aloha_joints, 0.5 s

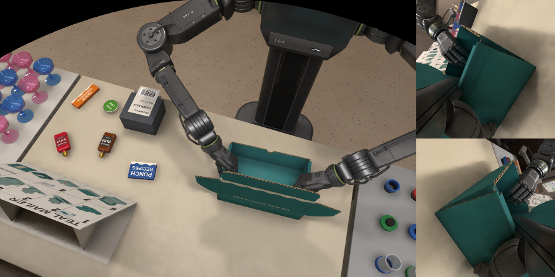R joints 71 47 -92 99 89 -33 -56, 533 -101 19, 42 4 -91, -6 100 2, 4, tips 11 29 104, 18 45 106, 3 46 104, -11 47 102, -23 46 92. L joints 94 51 -124 105 96 -13 -49, 518 143 21, 42 -3 -91, -7 100 -6, 6, tips 12 -32 103, 17 -50 104, 3 -51 104, -11 -51 101, -23 -52 91. Torso joints 692. Base. Camera 903 -6 942, -45 -18 -87, -34 94 -2
[1.646, 0.883, -2.170, 1.832, 1.676, -0.233, -0.855, 0.07, 0.012, -0.032, 0.103, 0.017, -0.050, 0.104, 0.003, -0.051, 0.104, -0.011, -0.051, 0.101, -0.023, -0.052, 0.091, 1.241, 0.825, -1.603, 1.728, 1.545, -0.582, -0.982, 0.05, 0.011, 0.029, 0.104, 0.018, 0.045, 0.106, 0.003, 0.046, 0.104, -0.011, 0.047, 0.102, -0.023, 0.046, 0.092, 0.692, 0.000, 0.000, 0.000]

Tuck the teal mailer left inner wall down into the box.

[1.663, 0.839, -2.228, 1.814, 1.535, -0.209, -0.696, 0.00, 0.014, -0.042, 0.100, 0.018, -0.047, 0.103, 0.003, -0.050, 0.103, -0.011, -0.051, 0.102, -0.023, -0.052, 0.092, 1.231, 0.830, -1.597, 1.720, 1.565, -0.572, -1.010, 0.00, 0.017, 0.059, 0.089, 0.016, 0.027, 0.098, 0.004, 0.042, 0.102, -0.010, 0.043, 0.101, -0.023, 0.042, 0.090, 0.691, 0.000, 0.000, 0.000]
